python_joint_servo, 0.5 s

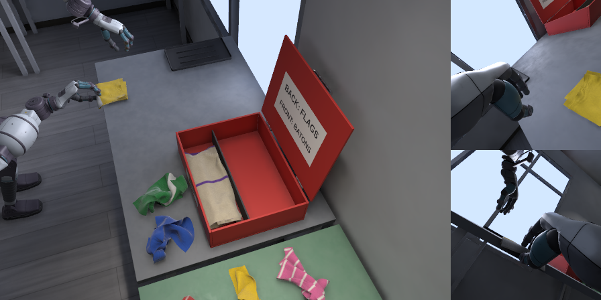R joints 32 44 -49 123 -71 -57 97, 622 -144 8, 87 1 -50, 50 0 87, 16, tips 22 39 153, 30 75 155, 6 74 154. L joints 129 35 -116 107 43 -43 74, 788 4 122, 16 -7 -99, -89 42 -17, 29, tips 21 -33 153, 30 -83 154, 6 -83 154. Torso joints 407. Base. Camera 756 -1591 1254, 20 59 -78, 95 -32 0
right.servo_j([0.552, 0.768, -0.859, 2.139, -1.241, -0.990, 1.697])
right.gripper.move(0.016)
right.move_thumb(0.022, 0.039, 0.153)
right.move_index(0.030, 0.075, 0.155)
right.move_middle(0.006, 0.074, 0.154)
left.servo_j([2.256, 0.614, -2.020, 1.874, 0.744, -0.758, 1.299])
left.gripper.move(0.029)
left.move_thumb(0.021, -0.033, 0.153)
left.move_index(0.030, -0.083, 0.154)
left.move_middle(0.006, -0.083, 0.154)
torso.move(0.407)
base.move(0.000, 0.000, 0.000)

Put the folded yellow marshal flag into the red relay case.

right.servo_j([0.554, 0.768, -0.857, 2.139, -1.237, -0.988, 1.696])
right.gripper.move(0.000)
right.move_thumb(0.022, 0.048, 0.151)
right.move_index(0.030, 0.067, 0.153)
right.move_middle(0.006, 0.069, 0.153)
